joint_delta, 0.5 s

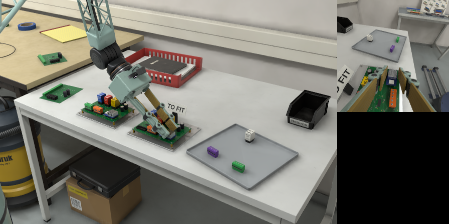R joints -17 60 106 -64 55 -16, 741 -41 61, 1 -77 -64, -100 -1 0, 38. Torso joints 145. Camera -171 -748 753, 70 53 -48, 60 -80 -3

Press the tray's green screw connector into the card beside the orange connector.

R546469523478492483499
